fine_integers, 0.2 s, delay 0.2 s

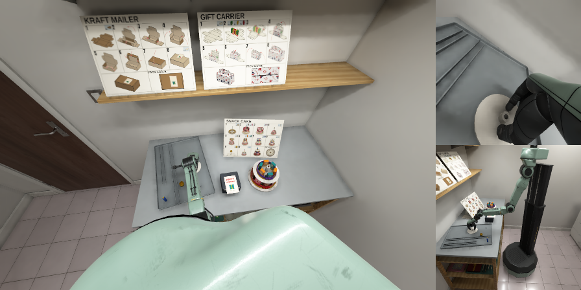R 609 -285 827, 0 0 -100, 76 -65 0, 20, tips 19 29 148, 20 83 150, 8 52 89, -13 49 79. Base. Head -43 52. Camera 85 -51 1761, 45 -42 -79, -68 -73 0
60860,-28522,82736,-28481,-13229,-34,1965,1934,2861,14848,2022,8262,15007,751,5212,8948,-1337,4854,7950,0,0,0,-7488,9064

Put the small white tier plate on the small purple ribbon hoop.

60844,-28522,82688,-28475,-13226,-17,938,1946,3567,14849,2133,7414,15024,736,5205,8950,-1337,4811,7957,1,9,-4,-7497,9064
